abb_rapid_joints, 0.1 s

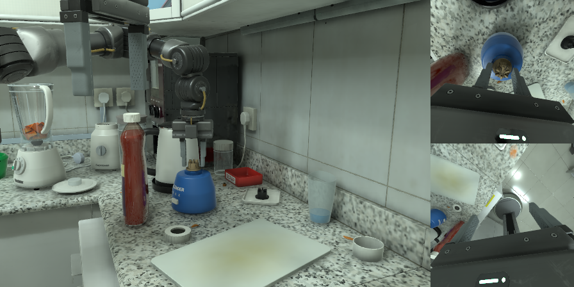R joints 143 -7 -137 86 -38 56 -172, 526 -20 381, 0 0 -100, 0 -100 0, 110. L joints 121 71 -134 104 -74 6 -136, 421 539 137, 0 1 -100, 97 23 0, 42. Torso joints 843. Base. Camera 771 -411 397, -28 94 -20, 96 29 0
T_ROB_R: MoveAbsJ [142.8,-7.3,-136.5,85.6,-37.6,55.7,-172.4], vmax, fine, tool0;
T_ROB_R: g_MoveTo 110.0;
T_ROB_L: MoveAbsJ [121.1,70.8,-134.1,104.0,-73.9,5.8,-136.3], vmax, fine, tool0;
T_ROB_L: g_MoveTo 41.8;
Set_torso [842.9];
Set_base [0.0,0.0,0.0];

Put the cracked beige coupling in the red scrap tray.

T_ROB_R: MoveAbsJ [142.7,-7.3,-136.5,85.6,-37.6,55.8,-172.5], vmax, fine, tool0;
T_ROB_L: MoveAbsJ [121.0,70.8,-134.1,103.9,-73.8,5.8,-143.4], vmax, fine, tool0;
